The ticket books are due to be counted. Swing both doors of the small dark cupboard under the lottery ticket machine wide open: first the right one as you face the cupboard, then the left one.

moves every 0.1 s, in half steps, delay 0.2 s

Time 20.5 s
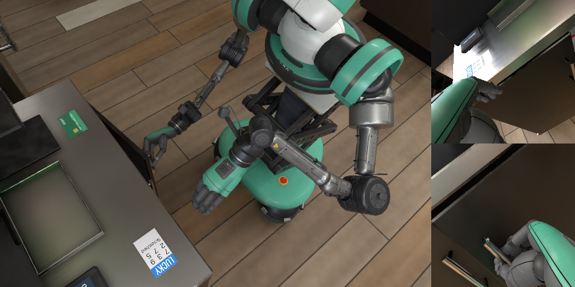C559 R462742375492531405400500508000t514542622i519550623m505549623r487556623l472551609e529728491 L510695332500600501579500562096t515512623i521395624m504394625r488394622l472396602e601686326

R542502619496490501500 L484522509509488516500t500488500i500512500m500512500r500512500l500504502
R532502622498490499500l500499500 L479534513514482525500t500488500i500511500m500512500r500512500l501505503
R524502622497492497500 L474544516518478532500t500488500i500511500m500512500r500512500l501510503
R516502623496492499500l501498499 L470554519520474538500t500488500i500511500m500512500r500512500l500515502
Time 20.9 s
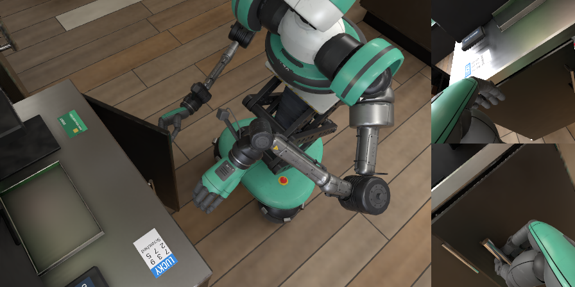C559 R473742397498529404400499502000t514542623i519550623m505549623r487555623l472551609e539721512 L507698334491599505574503567071t515497624i521411626m504410625r488410622l472404606e603688327

R506502625496490499500t506535480l501497499 L468560520521470542500t500489500i500511500m500512500r500512500l500515501
R498502626496490499500 L467562522521470544500t500490500i500507500m500507500r500505500l500512500
R489502624495490497500 L468562524523470543500t500497500i500506500m500505500r500505500l500505500
R478502623495490497500e515442544 L468564524523470543500t500498500m500503500r500503500l500503500
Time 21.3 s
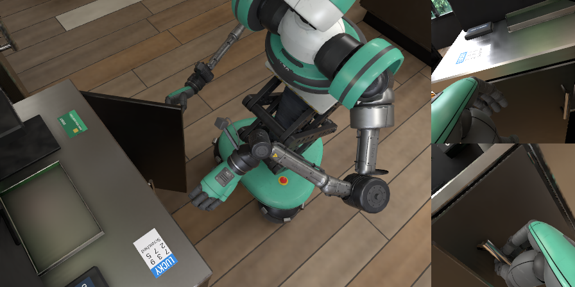C559 R477742421504528404400499495000t514542623i519549623m505549623r487554622l472551610e548709529 L500709338463592515559510580042t515482624i521425626m504426625r488425622l472422609e609698332

R469502622495490497500 L468564524523470543500m500501500r500503500
R460504618495492497500m500494497 L466564525523470541500t500489498i500506499m500503499
R451504617495492497500 L464564527523470541500t500498500i500501500m500501500l500501500e504564582
R445504608494492495500 L462564526521468542500t500494499i500503499m500502500e494562593
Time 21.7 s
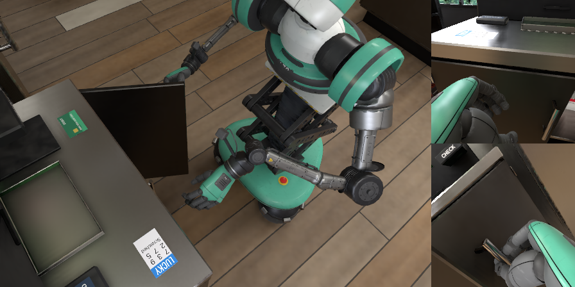C559 R474742445511526404401499489000t514542623i519549623m505548623r487554622l472552610e552696539 L493720343435574519538510592035t515479624i521429626m504429625r488429622l472426609e614710343

R442504599494492495500 L459562525521468544500t500503500i500497500m500499500
R443502584494492495500 L457556523520472540500t500502500i500498500
R447502568495494497500t506534482r501496498 L458548521519474536500m500499500
R453502554497494497500t502517493i500493497m500497499r500498499l500498499 L463536515515478531500e466524577
